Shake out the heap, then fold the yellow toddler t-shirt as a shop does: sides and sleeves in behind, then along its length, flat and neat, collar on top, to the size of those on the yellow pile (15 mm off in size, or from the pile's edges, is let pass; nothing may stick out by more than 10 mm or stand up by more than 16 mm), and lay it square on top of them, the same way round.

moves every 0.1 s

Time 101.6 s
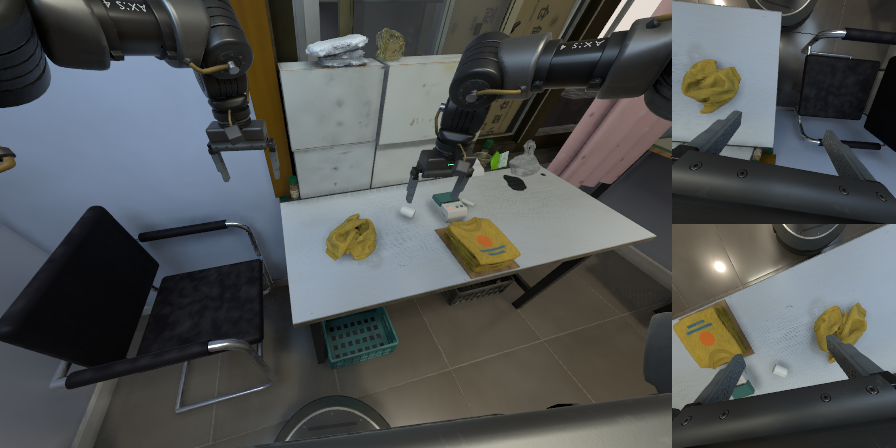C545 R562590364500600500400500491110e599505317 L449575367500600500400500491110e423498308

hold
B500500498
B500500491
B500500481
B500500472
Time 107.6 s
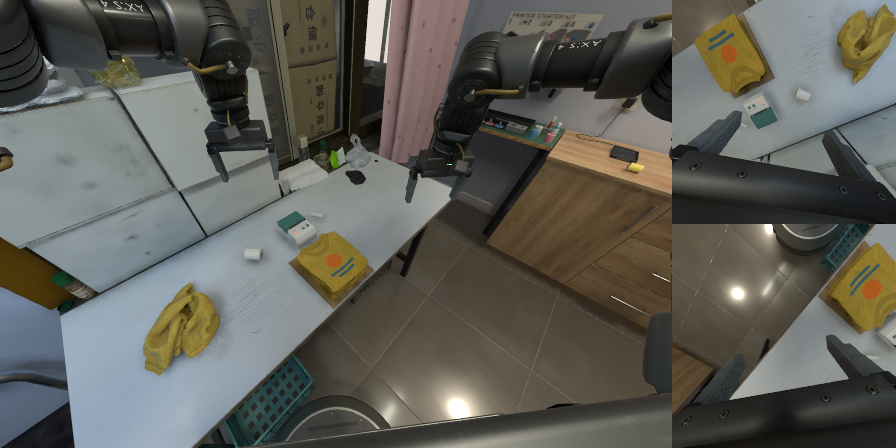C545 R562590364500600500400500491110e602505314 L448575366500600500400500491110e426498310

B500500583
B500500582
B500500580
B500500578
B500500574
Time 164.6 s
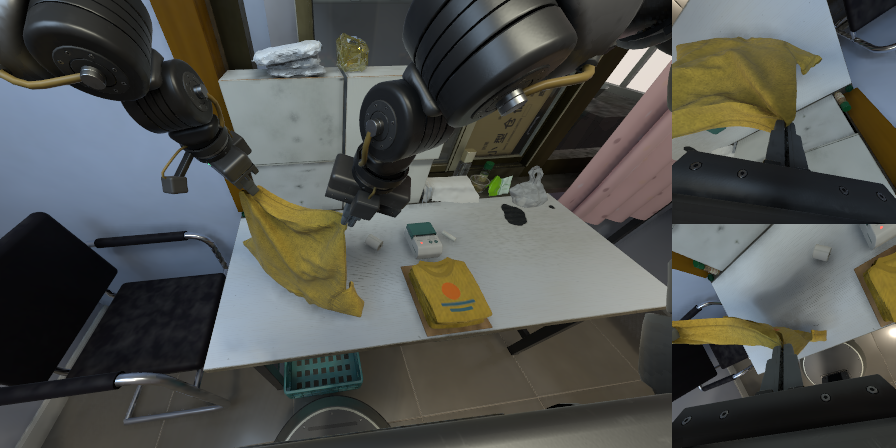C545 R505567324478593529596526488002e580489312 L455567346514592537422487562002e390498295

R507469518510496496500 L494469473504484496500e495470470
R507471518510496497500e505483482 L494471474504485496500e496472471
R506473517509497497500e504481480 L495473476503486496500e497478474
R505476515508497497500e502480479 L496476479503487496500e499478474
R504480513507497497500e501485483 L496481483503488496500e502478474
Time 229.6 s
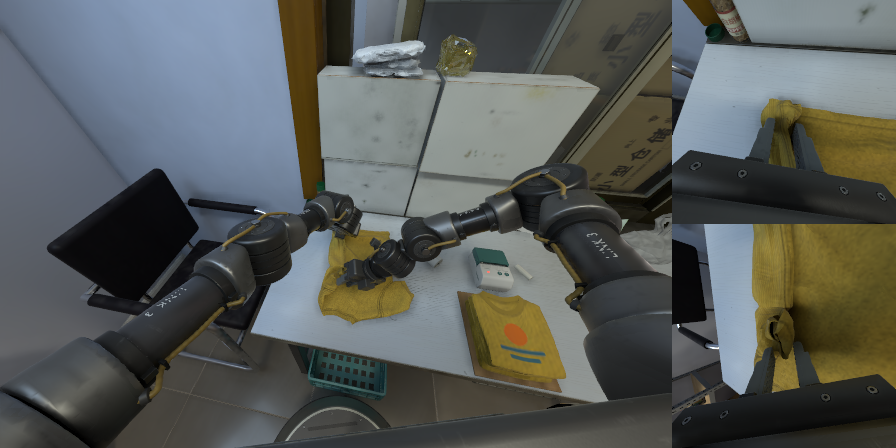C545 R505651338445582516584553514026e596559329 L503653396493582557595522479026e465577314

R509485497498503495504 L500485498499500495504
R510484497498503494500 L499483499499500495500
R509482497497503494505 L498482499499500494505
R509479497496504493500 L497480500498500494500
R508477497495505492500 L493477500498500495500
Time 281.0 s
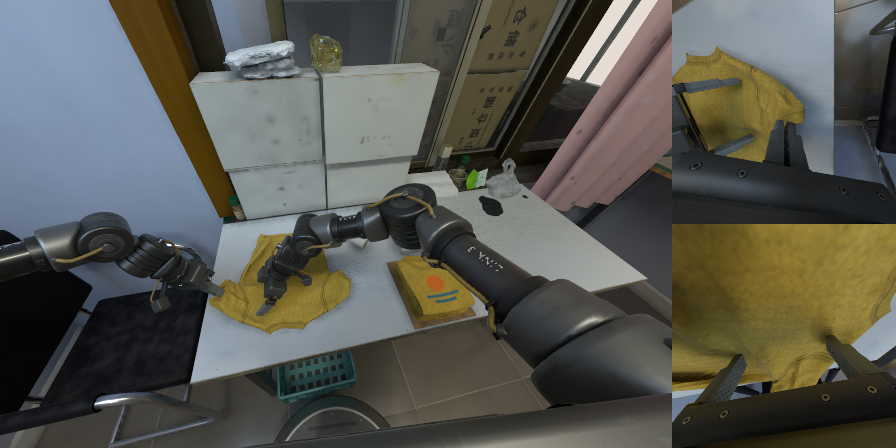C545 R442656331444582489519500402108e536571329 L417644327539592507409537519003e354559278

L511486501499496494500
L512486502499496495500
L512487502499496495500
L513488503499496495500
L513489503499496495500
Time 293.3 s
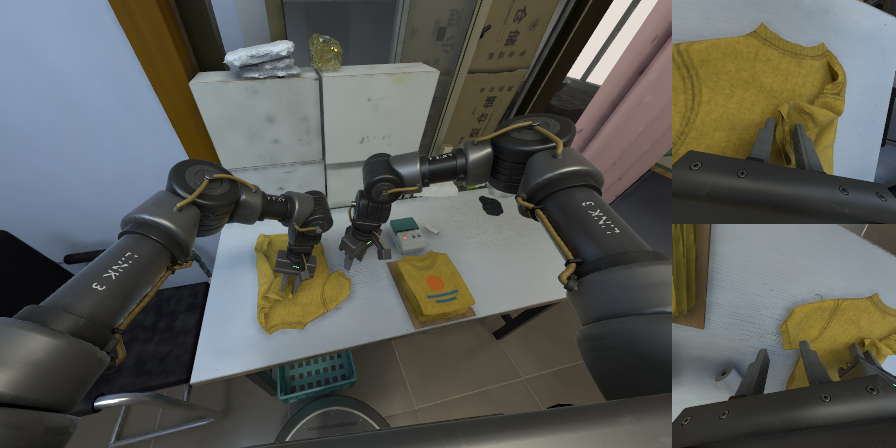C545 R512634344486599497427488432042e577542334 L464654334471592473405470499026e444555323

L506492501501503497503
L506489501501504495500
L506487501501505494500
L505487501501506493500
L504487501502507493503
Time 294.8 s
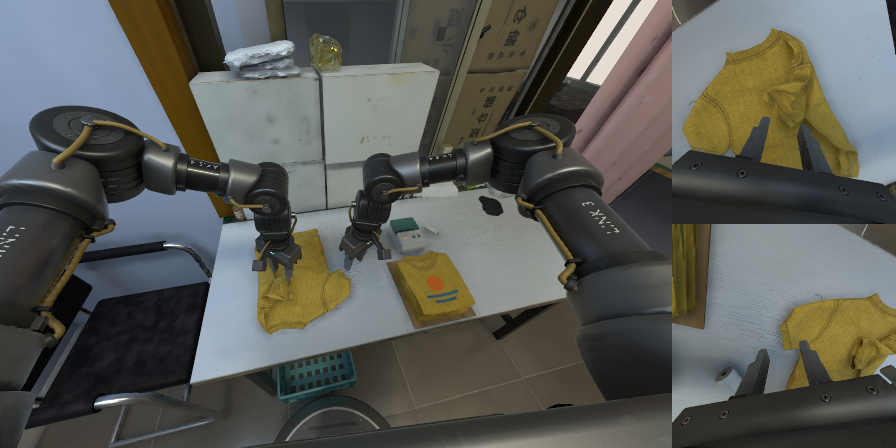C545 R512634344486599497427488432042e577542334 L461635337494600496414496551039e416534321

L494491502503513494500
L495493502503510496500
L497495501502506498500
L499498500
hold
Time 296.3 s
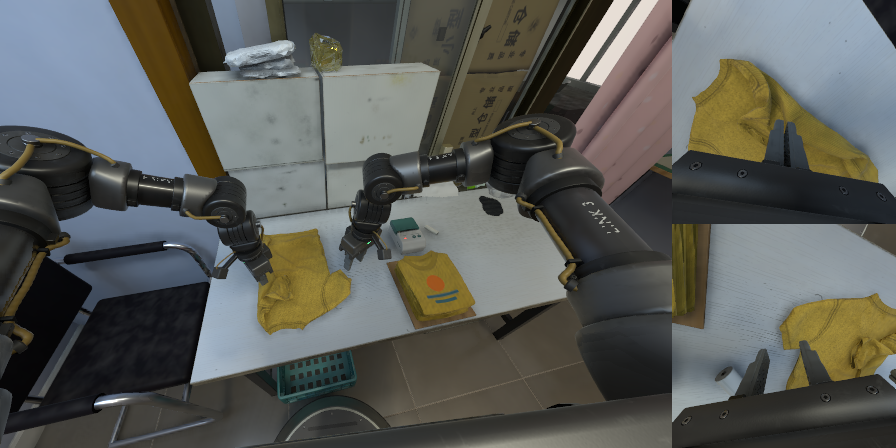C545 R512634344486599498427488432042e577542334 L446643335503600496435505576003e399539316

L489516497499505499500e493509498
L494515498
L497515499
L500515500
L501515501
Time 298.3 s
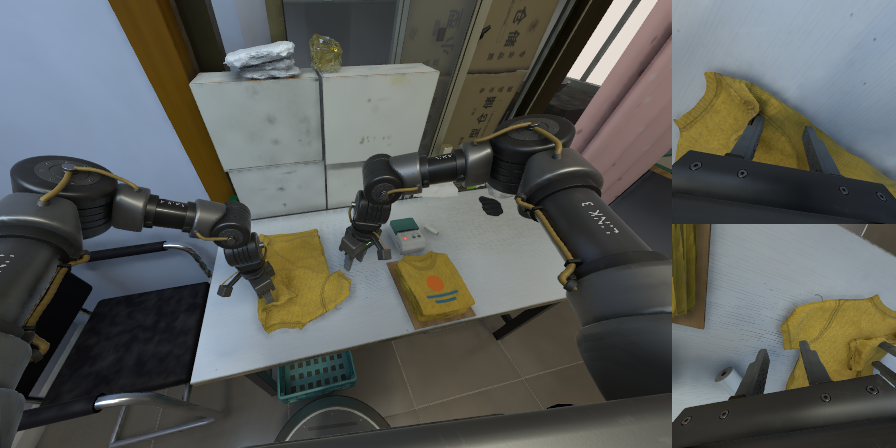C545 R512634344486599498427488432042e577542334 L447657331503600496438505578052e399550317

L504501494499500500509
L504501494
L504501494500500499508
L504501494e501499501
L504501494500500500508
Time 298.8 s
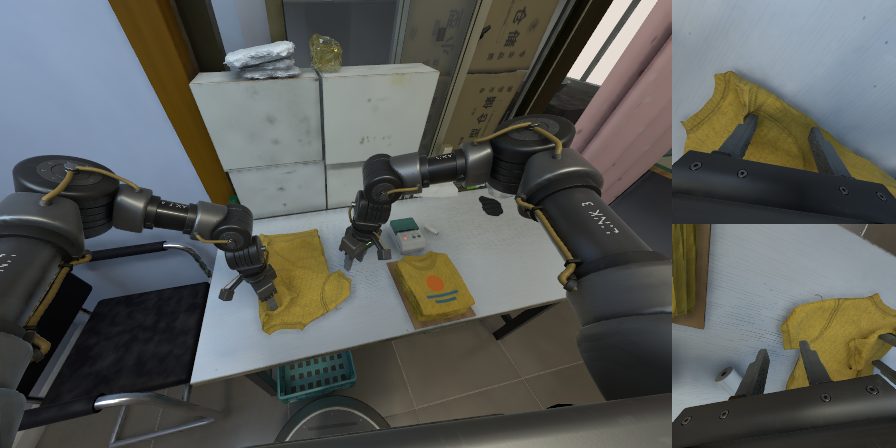C545 R512634344486599498427488432042e577542334 L449656328504600496438505578075e399550317

L503500495499500500500
L503500496499500500508
L502501497
L502501497
hold
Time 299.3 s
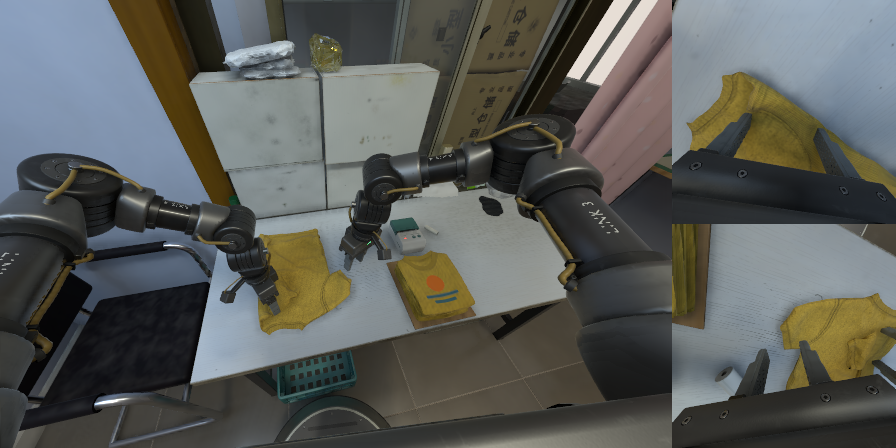C545 R512634344486599498427488432042e577542334 L450656327503600496438505578085e401549317

hold
hold
hold
L500496499
L500490499
L500483500
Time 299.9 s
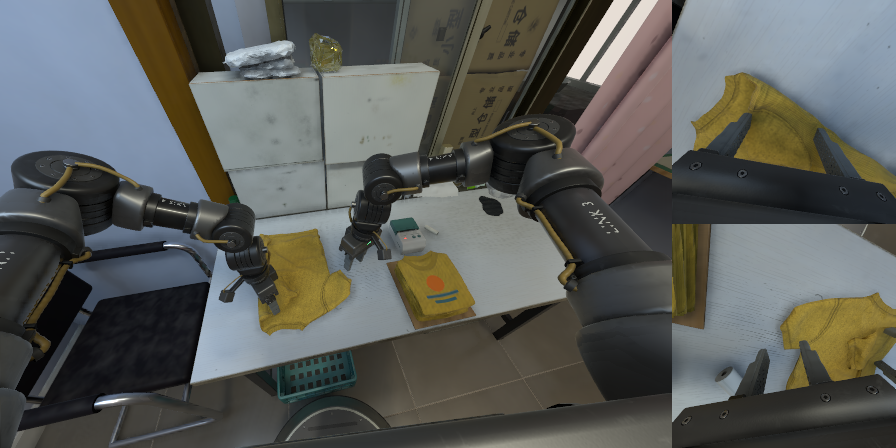C545 R512634344486599497427488432042e577542334 L450654326504600496438506578085e400548317

L500479500
L500478500
L500478500
L498478504
L494478508e495480496
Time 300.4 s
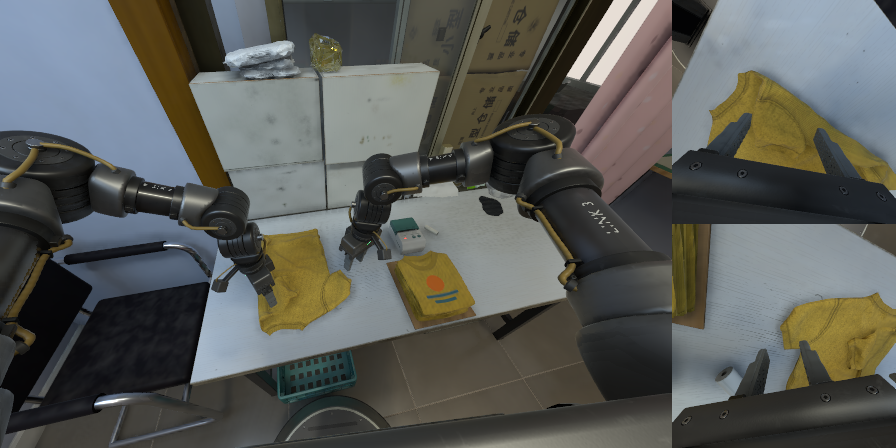C545 R512634344486599497427488432042e577542334 L449643327504600496438506578085e398540316

L491478512
L490478516
L489478518
L489480518
L490484515
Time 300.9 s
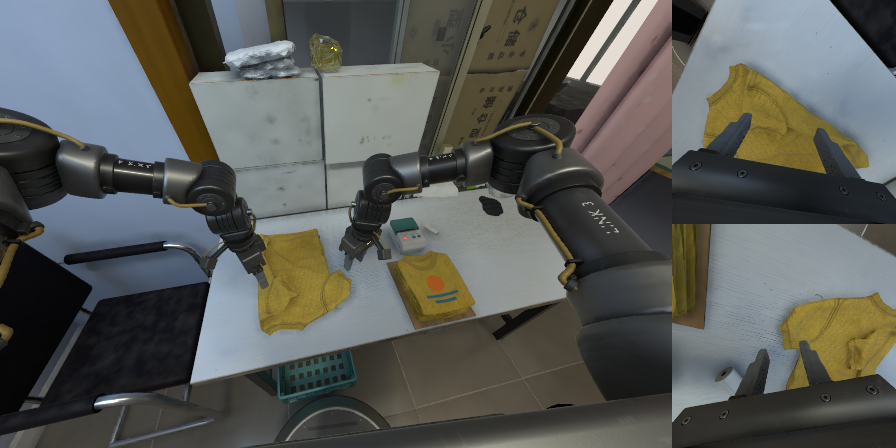C545 R512634344486599497427488432042e577542334 L444632335504600495438506578085e395532314

L493488511
L496493507
hold
L500500500
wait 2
L499501504501496500500
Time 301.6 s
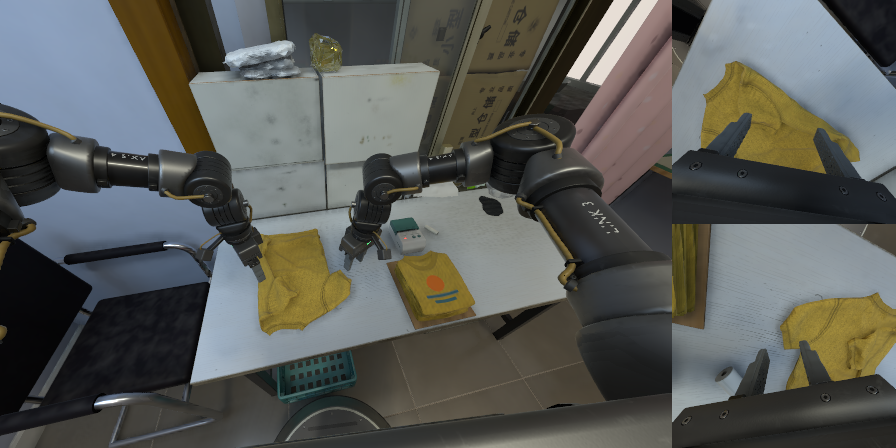C545 R512634344486599497427488432042e577542334 L443630338504600495437506578085e395530313

L498502510503491500503
L497504515504488500500
L497505519504486500500
L496506522505484500500e502505502
L496506525506483501500e504505503
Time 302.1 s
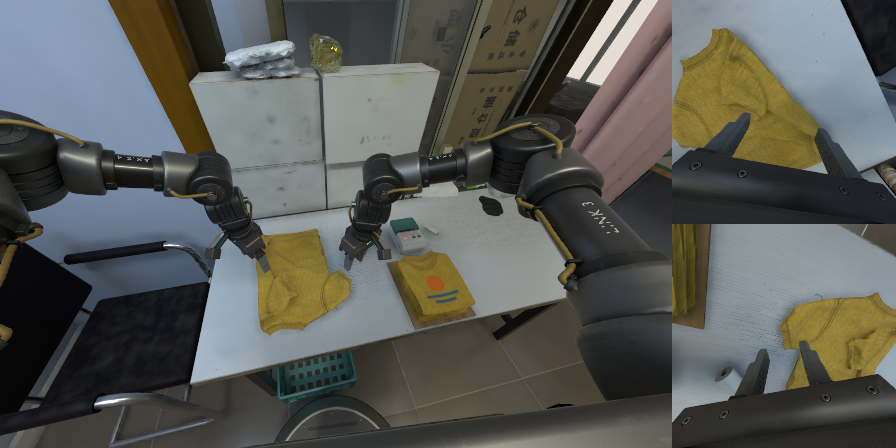C545 R512634344486599498427488432042e577542334 L441632347504600503421501561088e395532313

L495507526506482501500e506507504
L495507528506481500500
L494508530506480500500
L494508531507480500503
L494509529507480501500
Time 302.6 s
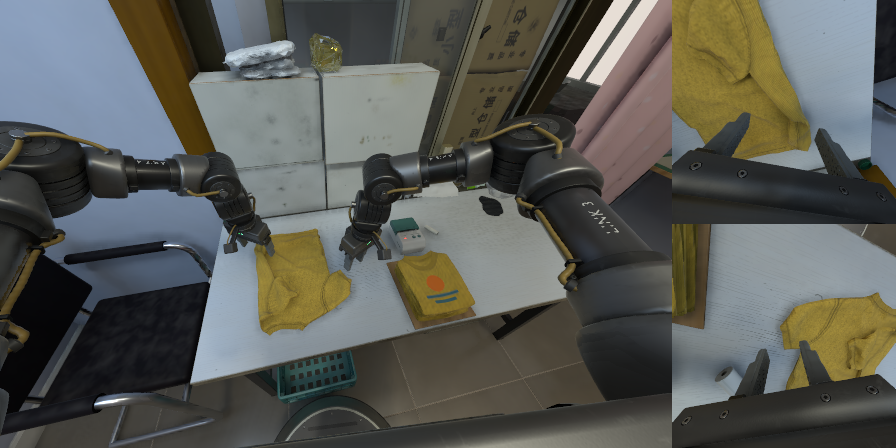C545 R512634344486599498427488432042e577542334 L438636361500599514405495531091e398537315

L494509529507480501500
L495509527506481501500
L495509526506482500500
L495509523506484500500
L495509520505485500500
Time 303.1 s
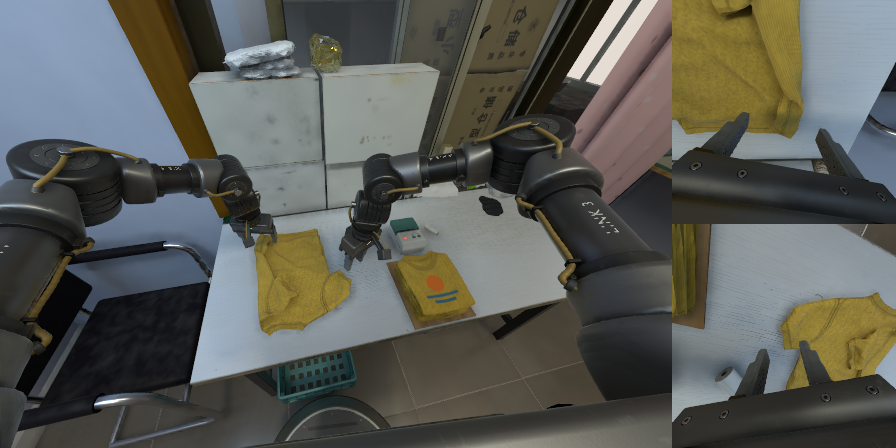C545 R512634344486599498427488432042e577542334 L436641374493597523400493500091e403544318

L496510516504487501500
L497510512504489501500
L499512507
L499513503502497500500
L499516500
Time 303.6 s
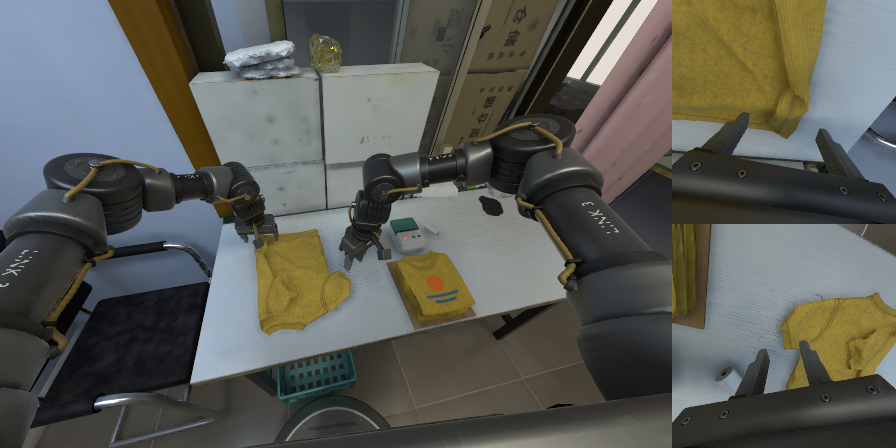C545 R512634344486599498427488432042e577542334 L435647379489596526401493486091e407550320

L500518500500500500500e500520499
L500518500
L500517500
L500513500
L501510499500500500494
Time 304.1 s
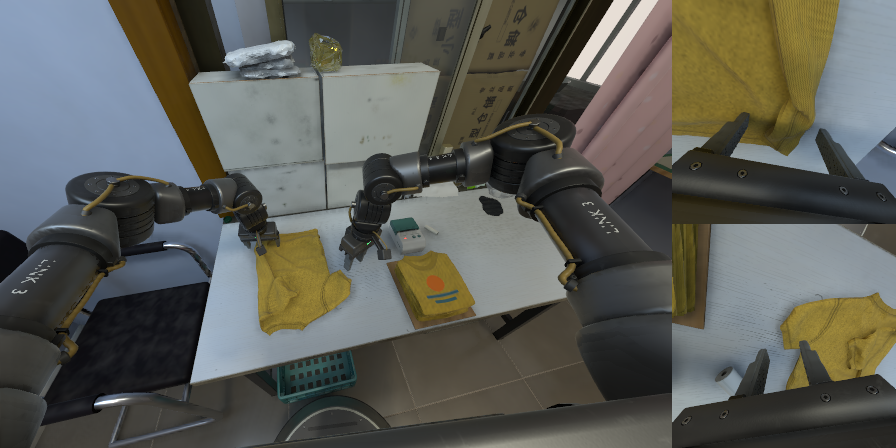C545 R512634344486599497427488432042e577542334 L435655379489596526401493486091e408558319

L501506499
L502502500500500500488
L502502500
L503501501500500500494
L504501501
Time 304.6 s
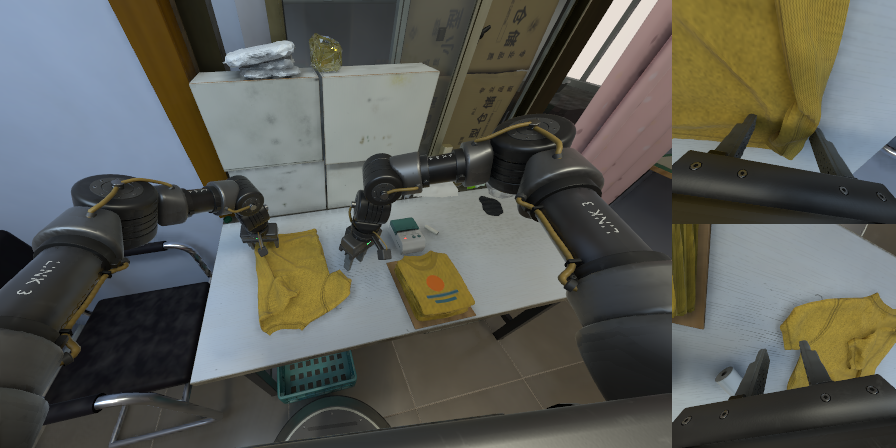C545 R512634344486599498427488432042e577542334 L436656379490596526401493486073e409559320

L505501500500500500493
L505501500
L505501500500500501494
L505501501
L505501501500500500494
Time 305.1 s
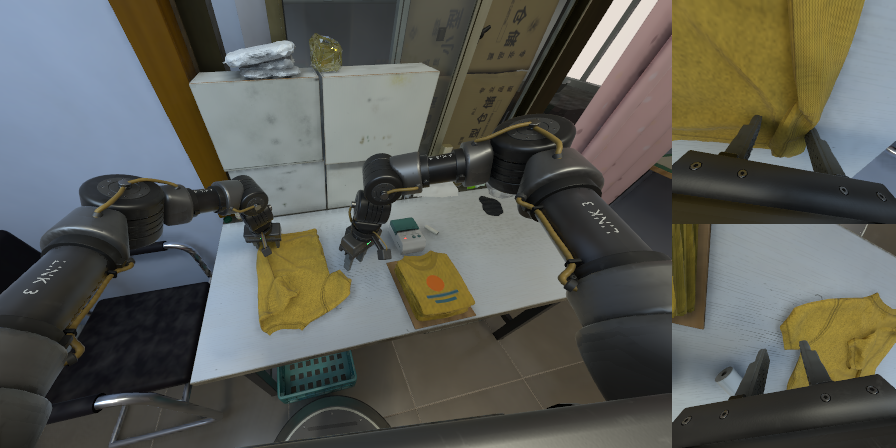C545 R512634344486599498427488432042e577542334 L438656379489596526401493486054e411560320

L506501500
L505501500500500500493
L505501500
L504501501500500500494
L503501501
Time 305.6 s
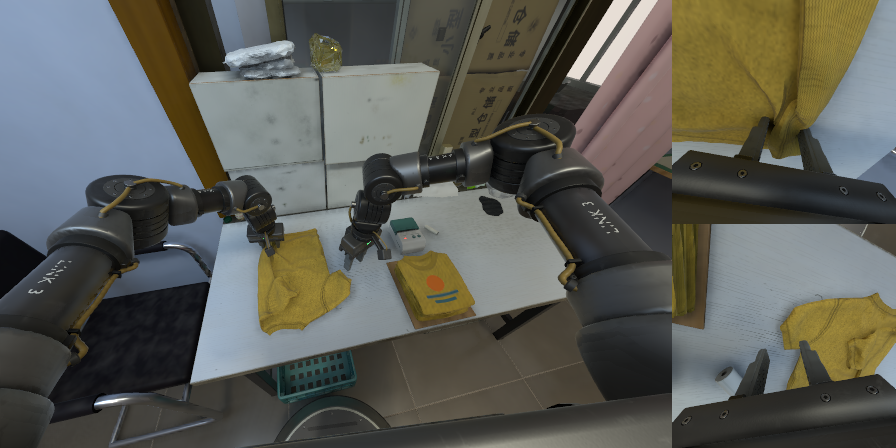C545 R512634344486599498427488432042e577542334 L441656379490596526401493486040e413560320

L502501500
L501501500
hold
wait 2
L500495500
L500489500
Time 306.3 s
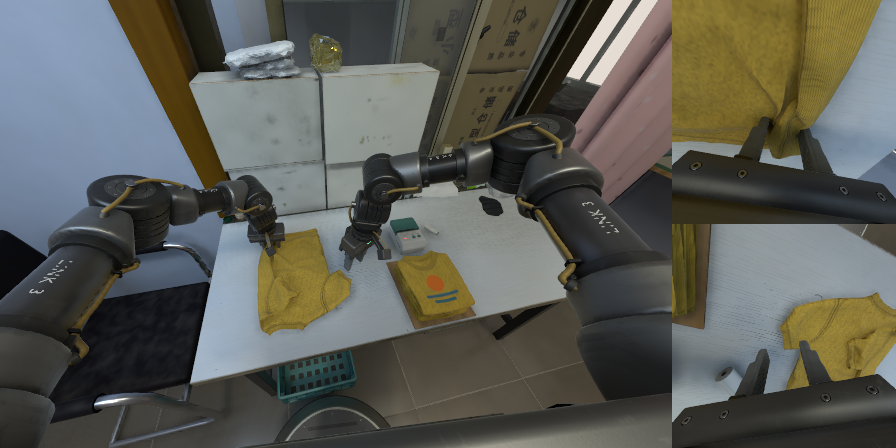C545 R512634344486599498427488432042e577542334 L441656379490596526401493486040e413560321

L500482500
L500478500
L500476500e499481502
L500477499500501501504e497482500
L499479494499505501500e493481499
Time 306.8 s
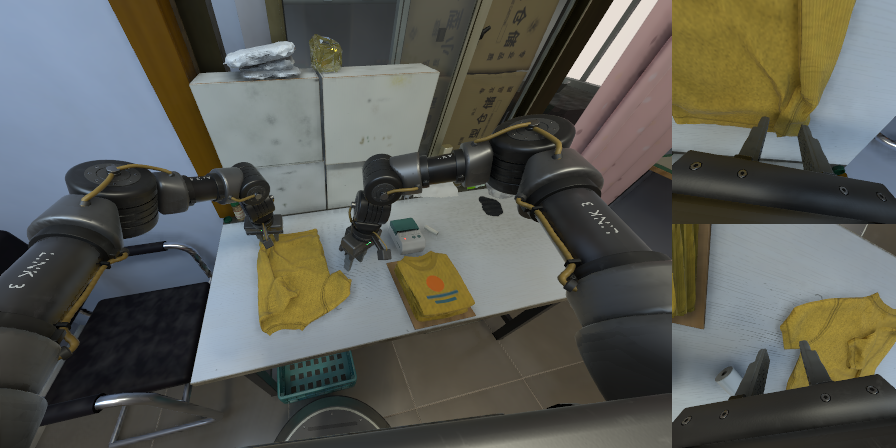C545 R512634344486599498427488432042e577542334 L441646379490596526401493487040e411552321

L497481488497510501510e485483497
L495480481495515501500
L494482476495518501504
L493482474495520501500
L494484474494519501506
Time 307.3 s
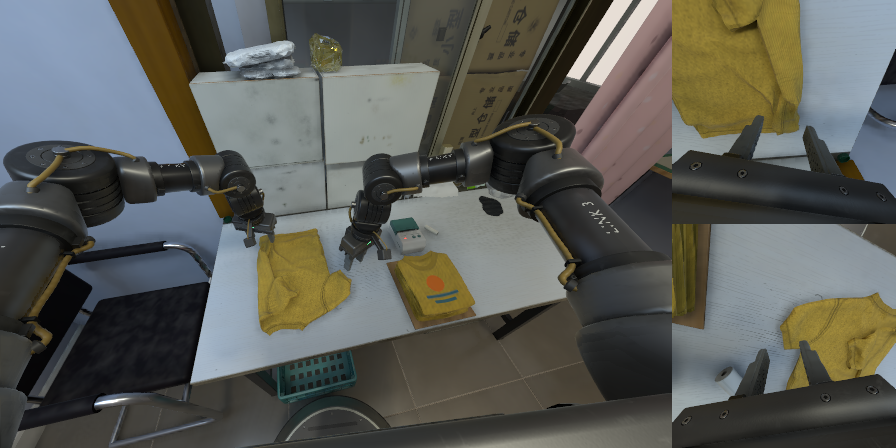C545 R512634344486599497427488432042e577542334 L439636370494597522401491513054e402544318

L495486478495517501500
L496490483496514501500
L497494490497508501500
hold
hold
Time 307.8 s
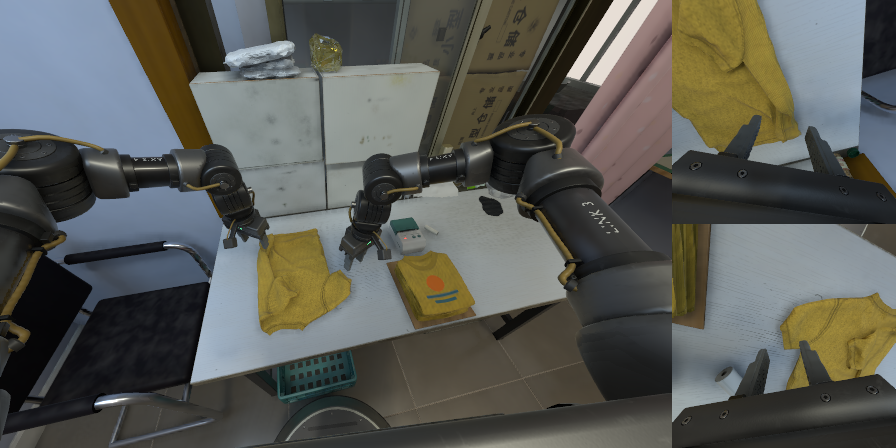C545 R512634344486599497427488432042e577542334 L437632363496598517406491532060e397539315

hold
L501501496500504499504
L502503491499509499509
L503504485499513500500e494497497
L504505482499515500506
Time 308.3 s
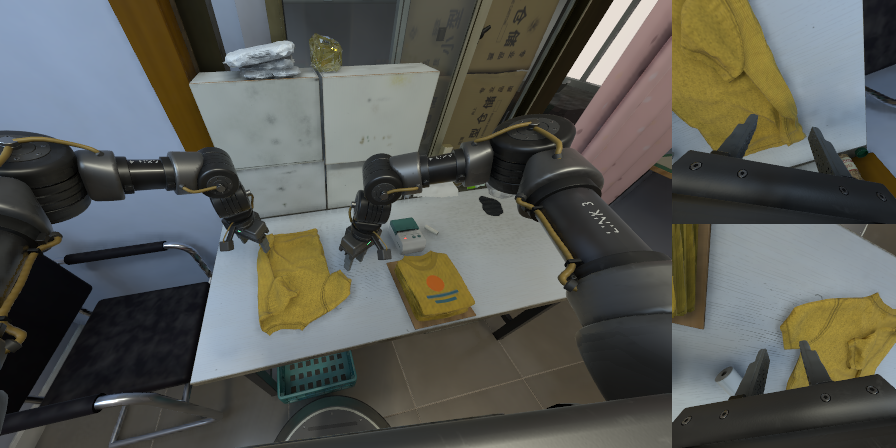C545 R512634344486599497427488432042e577542334 L438633360499599516410492542069e395539315

L505505479498516500500
L505505477498517499505
L505506475498519499500
L505507473498520499504
L506508471498521500500
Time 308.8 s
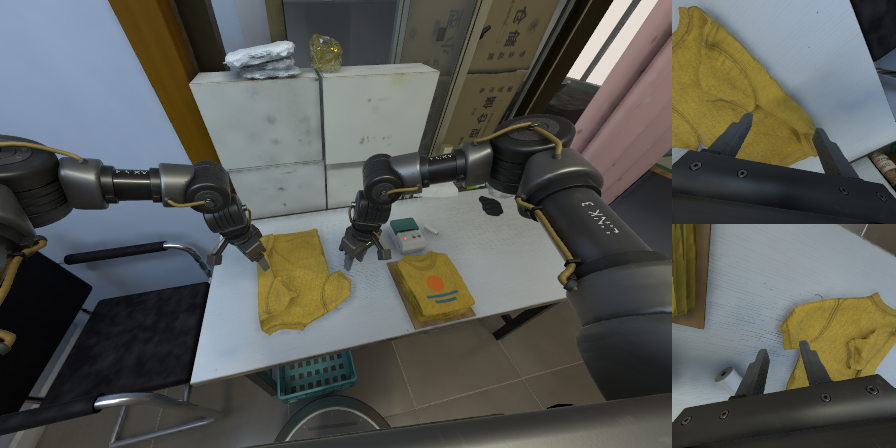C545 R512634344486599497427488432042e577542334 L440636348504599513427494568082e390540312

L506508471498521500505
L506508471498520500500e494501497
L506508472497520499504e497501498
L505509473497519499500
L505509475498518499505
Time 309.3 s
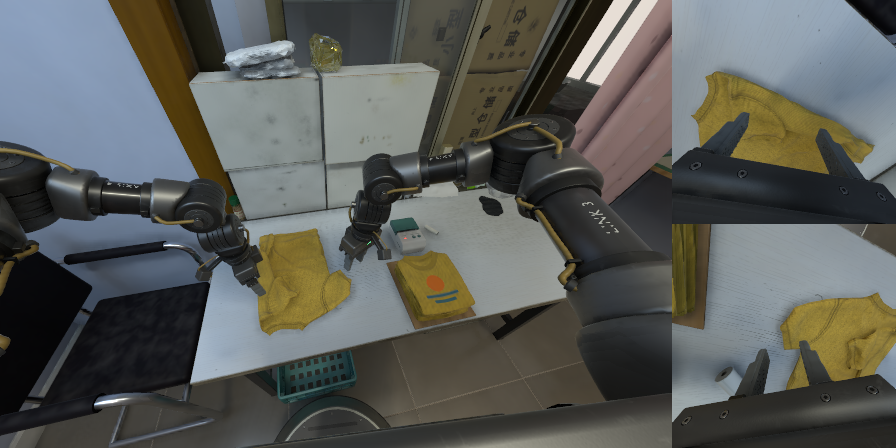C545 R512634344486599497427488432042e577542334 L443640334508599507455497589091e387541311

L504509477499517499500
L504509480498516500504
L503510484498514500500
L503510487499511500500
L501511492499507500500
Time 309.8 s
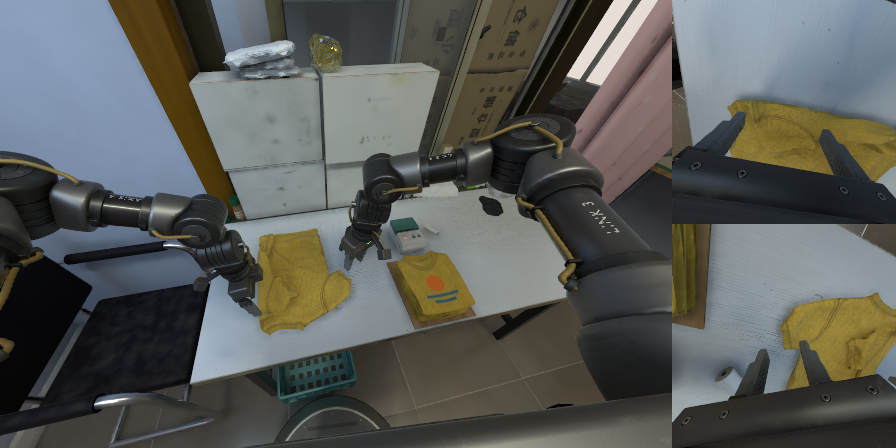C545 R512634344486599497427488432042e577542334 L445645324510599503479499598100e386544311

L500513497
L499515500
L499516500
L499515500
L499513500
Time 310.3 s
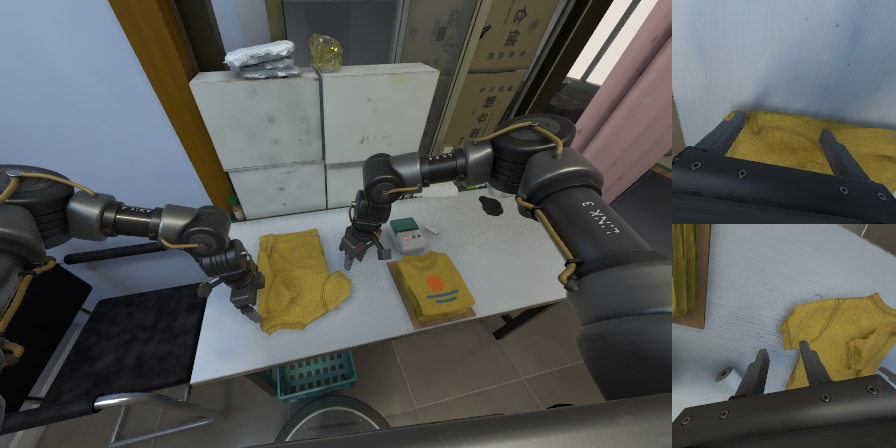C545 R512634344486599497427488432042e577542334 L444652324510599502482500598100e387550311

L499510499e500506500
L498508500e500503500
L498506500e500502500
L498506499
L498504499
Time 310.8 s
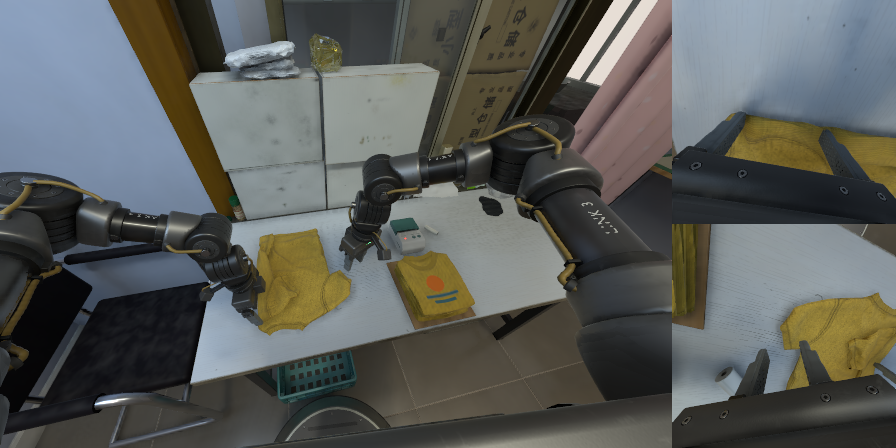C545 R512634344486599497427488432042e577542334 L444656324510599502482500598100e387553311

L498503499
L498502500
hold
hold
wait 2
L499500499
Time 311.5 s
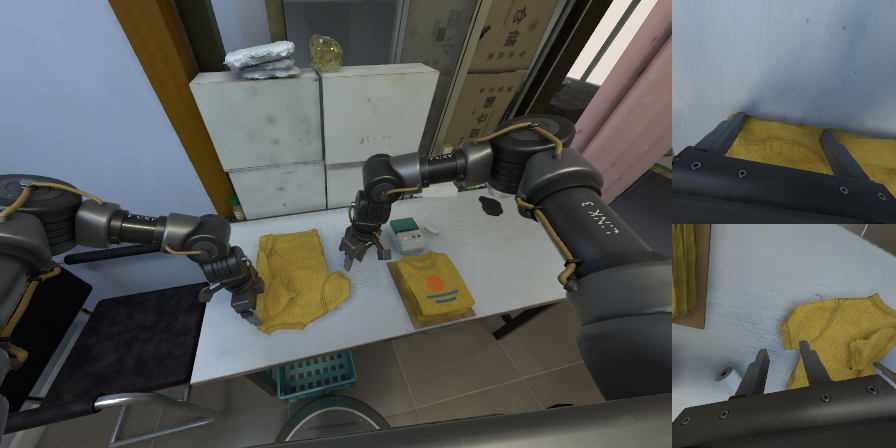C545 R512634344486599498427488432042e577542334 L443657324510599502482500598100e386553311

L499495499
L500489500
L501482500
L501478500
L500477500
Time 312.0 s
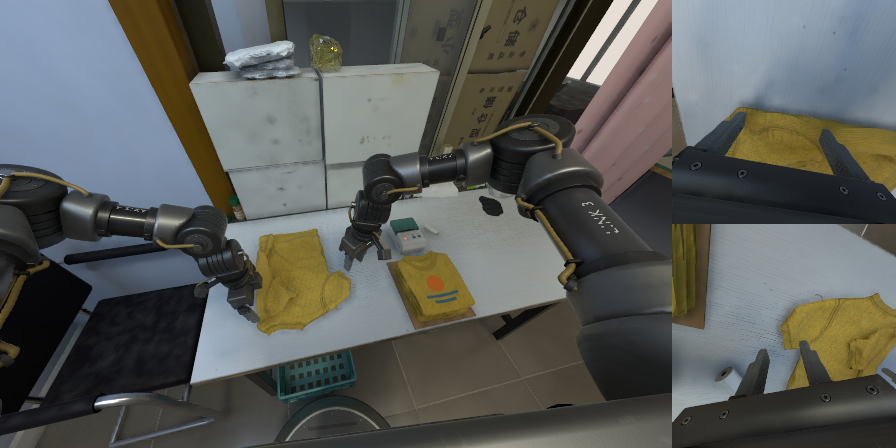C545 R512634344486599497427488432042e577542334 L443650323510599502482500598100e386549310

L501480500500500499500
L505485503501500497500
L511489507501500495504
L516492510502500492500e498499498
L520493512502500490506e495501497
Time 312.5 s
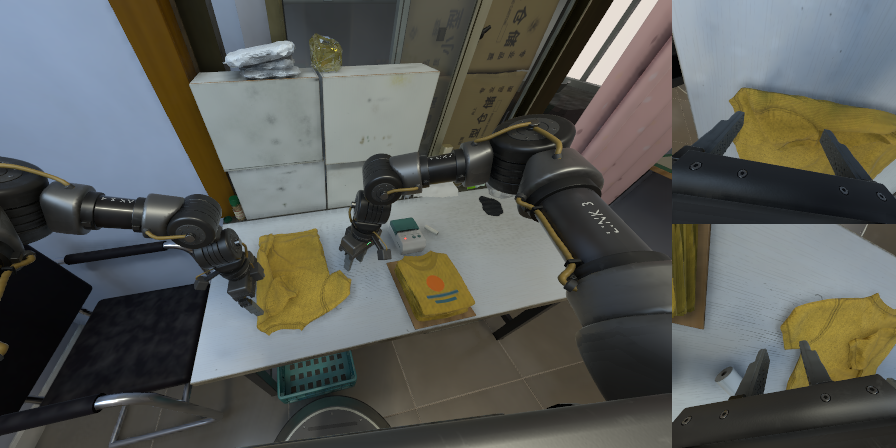C545 R512634344486599497427488432042e577542334 L448643326518598504481500598106e384545309

L523493513502500489500e497503498
L524493514502500489500
L524494514502500489500
L522495513502500489504
L518496511502500490500
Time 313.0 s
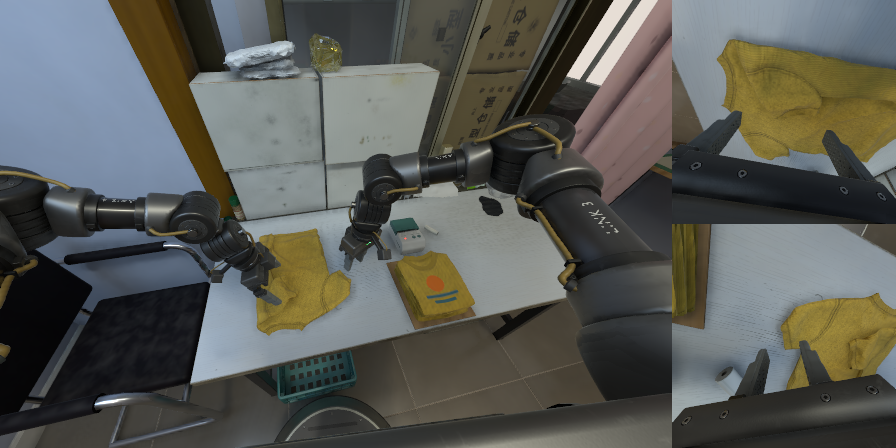C545 R512634344486599498427488432042e577542334 L459640333536593507482500598110e382548308

L514496509502500492500
L508498505501500495500
hold
hold
hold
R500500499500496500500 L501500500
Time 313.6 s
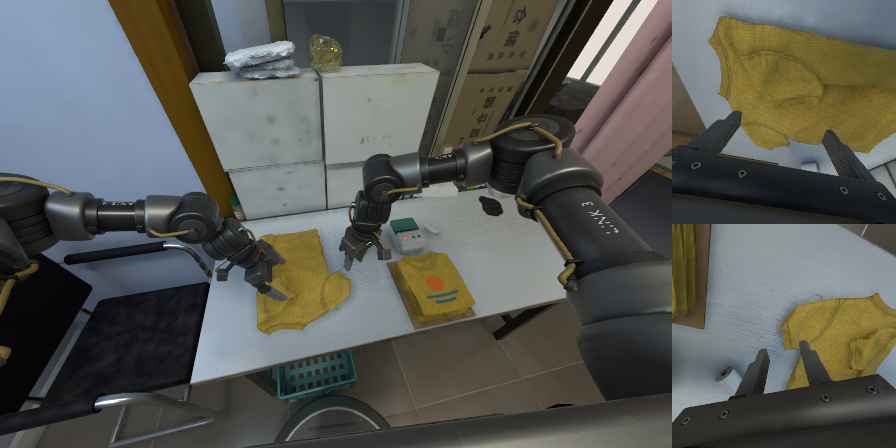C545 R512634344486599497428488432042e577542334 L462640335542591508482500598110e381550307

R500501499501492500500 L502501500501500499500
R500501499502489500500 L503501500501500498500
R500501499502488500497 L503501500
R500501499502487499500 L503501500500500498500
R500501499502487499500 L504502501500500498500
